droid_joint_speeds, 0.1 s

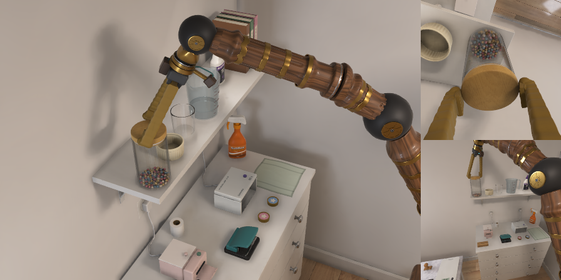R joints 67 26 43 1 83 -2, 414 -912 1505, 20 -42 -88, 90 43 0, 97. Camera 1419 -190 2398, -70 -37 -61, -45 89 -3

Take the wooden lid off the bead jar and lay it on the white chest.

[0.00, 0.06, -0.17, 0.02, 0.11, -0.04, 0.39]
